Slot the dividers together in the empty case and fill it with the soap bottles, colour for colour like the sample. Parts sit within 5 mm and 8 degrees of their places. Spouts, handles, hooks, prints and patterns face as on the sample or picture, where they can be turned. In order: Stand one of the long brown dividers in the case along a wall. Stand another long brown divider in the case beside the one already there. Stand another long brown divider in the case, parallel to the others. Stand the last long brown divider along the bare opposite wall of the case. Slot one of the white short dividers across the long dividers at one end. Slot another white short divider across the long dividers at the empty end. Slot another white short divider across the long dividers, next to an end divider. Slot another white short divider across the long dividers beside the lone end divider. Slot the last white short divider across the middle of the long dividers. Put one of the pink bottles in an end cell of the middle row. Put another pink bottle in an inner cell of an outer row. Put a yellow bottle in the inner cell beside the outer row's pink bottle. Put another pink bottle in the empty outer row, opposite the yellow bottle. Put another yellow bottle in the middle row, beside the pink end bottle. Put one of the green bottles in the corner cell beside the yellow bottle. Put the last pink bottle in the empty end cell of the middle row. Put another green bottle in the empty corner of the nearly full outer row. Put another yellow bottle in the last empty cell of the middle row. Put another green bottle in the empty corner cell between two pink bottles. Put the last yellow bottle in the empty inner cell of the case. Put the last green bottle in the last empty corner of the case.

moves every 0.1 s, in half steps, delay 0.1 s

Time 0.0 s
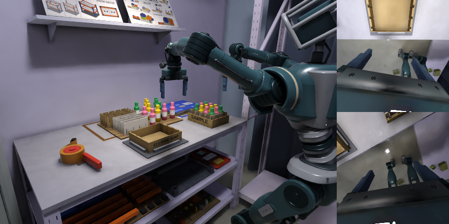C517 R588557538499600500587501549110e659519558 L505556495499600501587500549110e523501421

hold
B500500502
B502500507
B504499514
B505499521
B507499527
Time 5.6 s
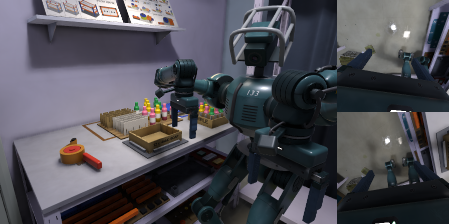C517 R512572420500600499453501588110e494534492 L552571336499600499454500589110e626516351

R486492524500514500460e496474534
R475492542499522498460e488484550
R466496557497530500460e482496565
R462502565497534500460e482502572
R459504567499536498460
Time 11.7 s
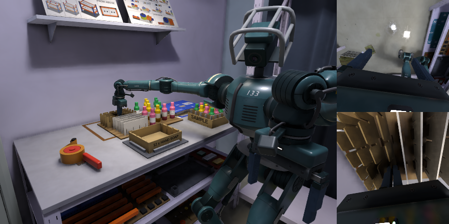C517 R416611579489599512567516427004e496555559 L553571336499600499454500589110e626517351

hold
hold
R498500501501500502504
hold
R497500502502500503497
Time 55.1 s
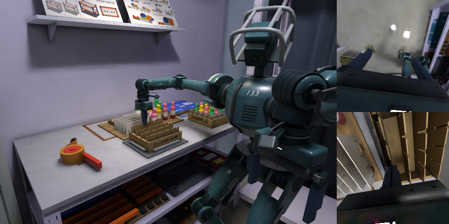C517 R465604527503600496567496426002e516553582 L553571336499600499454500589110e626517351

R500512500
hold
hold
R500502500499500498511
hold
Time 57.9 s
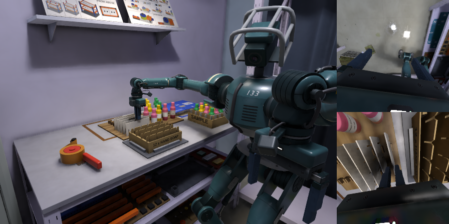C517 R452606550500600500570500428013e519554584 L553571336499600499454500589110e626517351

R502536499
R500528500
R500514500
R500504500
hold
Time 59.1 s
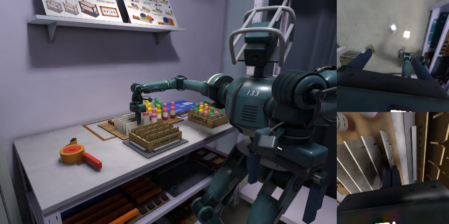C517 R452613549499600501570501428002e519555584 L553571336499600499454500589110e626517351

R500462500
R502442496500498500500
R503432490500492500500
R504436482500482500500
R506448472500474500500
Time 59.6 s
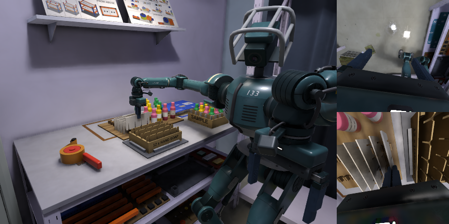C517 R452602548499600501572501430002e519554584 L553571336499600499454500589110e626517351

R509460465499468498500
R509468463499466498500e486488488 Le500500500
R508474461500464500500
R508476461500464500500
R511480461500464500500
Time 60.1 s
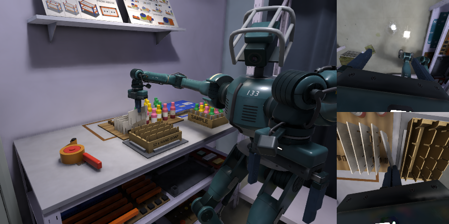C517 R454591539499600500589501455002e515551581 L553571336499600499454500589110e626517351

R508482461500464500500
R508484461500464500500
R508486461500464500500
R509488463499466498500
R511490461499464498500
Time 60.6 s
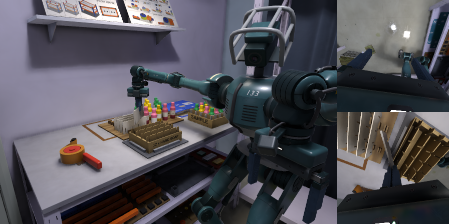C517 R457586528499600500599501488002e511550578 L552571336499600499454500589110e626517351

R508492461500464500500
R508494461500464500500
R509494463500466500500
R509496463500466500500
R509498460500464500500
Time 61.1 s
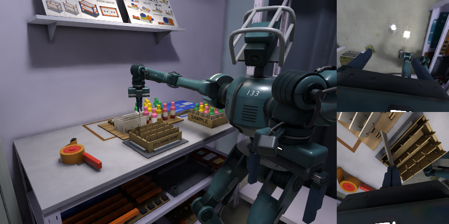C517 R459584518500600500598500522002e507549573 L552571336499600499454500589110e626517351

R509500460500464500500
R508504461499464498500
R508506464497464500500e488494484
R508512464498468501500e490494487
R507516470500472500500
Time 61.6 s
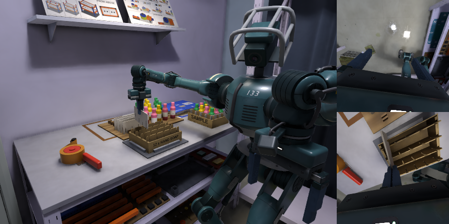C517 R462584507500600499584500554002e502548568 L552571336500600499454500589110e626517351

R506522478500480500500
R503524488500488500500
R502514496
hold
R500500500
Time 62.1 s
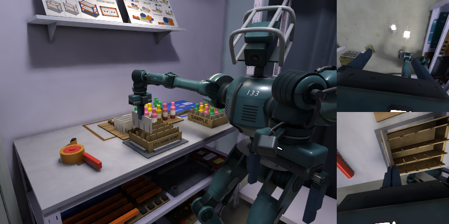C517 R463589502500600500574500567002e501548566 L552571336499600499454500589110e626516351

hold
R500502500
R497510500
R496518501
R497522502
R498522501
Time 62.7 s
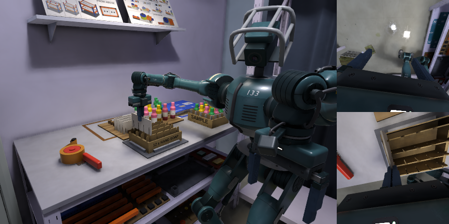C517 R463592502500600499574500567002e501549566 L553571336499600499454500589110e626516351

R497524500
R500526500
R500530500
R500532500
R500534500
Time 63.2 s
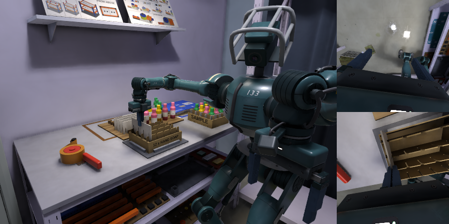C517 R462599502500600499574501567002e501551567 L553571336499600499454500589110e626516351

R500534500
R500532500500500500500
R500532500
R500532500
R500532500
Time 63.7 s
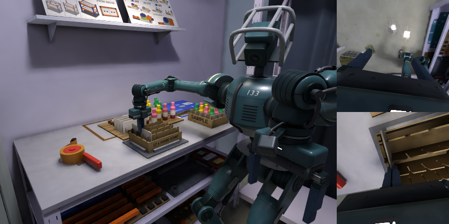C517 R463608502500600499574501567002e501554567 L553571336499600499454500589110e626516351

R500528500
R500522500
R500512500
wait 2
R498502501
hold
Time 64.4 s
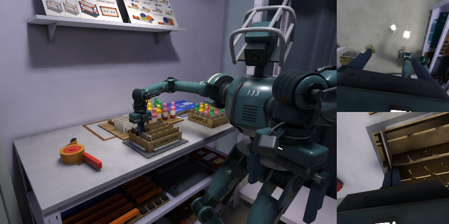C517 R463612502499600500574501567002e501555567 L553571336499600499454500589110e626516351

hold
hold
R500500500
hold
hold
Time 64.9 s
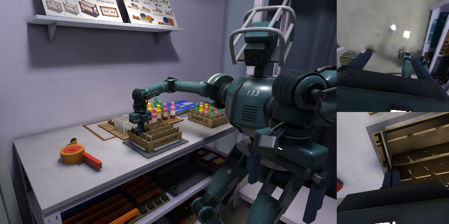C517 R463612502500600500574501567002e501555567 L553571336499600499454500589110e626516351

hold
R500500500500500500511
hold
hold
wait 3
R500486500
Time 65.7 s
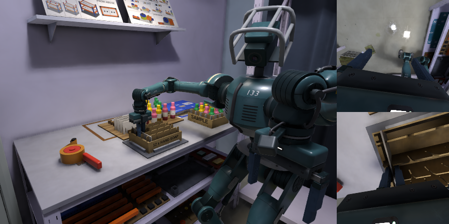C517 R463612502500600500574501567013e501555567 L553571336499600499454500589110e626516351

R498470501
R498450504500502500500
R498438507500506500500
R496444518500516500500
R490460530500526500500
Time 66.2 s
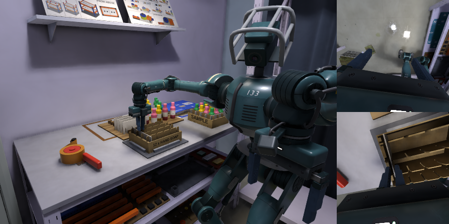C517 R462602503499600500576501565013e501553568 L552571336499600499454500589110e626516351

R489474539500530500500
R487480543500534500500
R486486544500536500500
R486490544500536500500
R487494543502536499500
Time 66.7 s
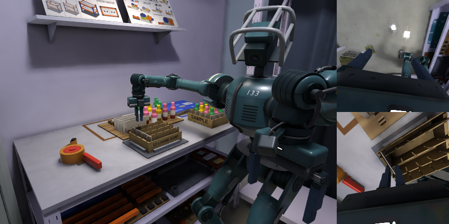C517 R459595513499600500591501540013e505552572 L553571336499600499454500589110e626516351

R487496543502536499500
R489500544500536500500
R489500544500536500500
R487502543500534500500
R487502543500534500500
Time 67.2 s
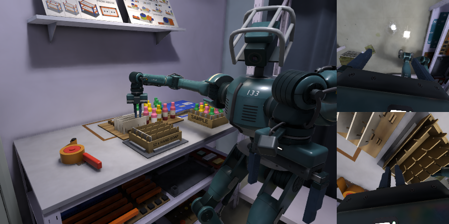C517 R456594525500600500600500507013e510552576 L553571336499600499454500589110e626516351

R486504544500536500500
R486504544502536499500
R487506543502536499500
R487508543501536502500
R487510543501536502500
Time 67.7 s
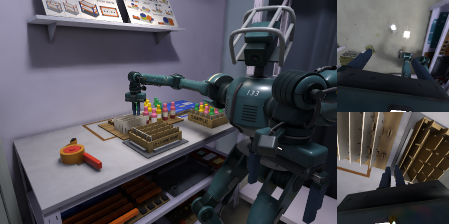C517 R452595537501600500596499473013e513552579 L552571336499600499454500589110e626516351

R487510543500534500500
R486512544500534500500
R487514543500536500500
R488518540500534500500
R490520536500530500500
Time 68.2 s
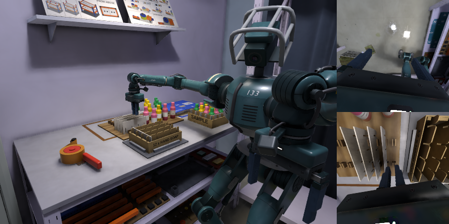C517 R448598549500600500582500442013e515553581 L553571336499600499454500589110e626516351

R491520527500522500500
R495518516500514500500
R499512508
R500504503
hold
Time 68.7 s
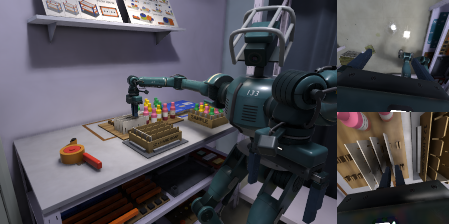C517 R446603556501600500570500428013e516554582 L552571336499600499454500589110e626516351

hold
hold
R499512498501500502500
R499526498
R500536500
R498538501
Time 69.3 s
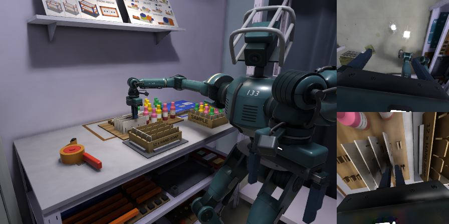C517 R446606555500600501570501428013e516554582 L553571336499600499454500589110e626516351

R498532501
R500526500
R502516499
hold
hold
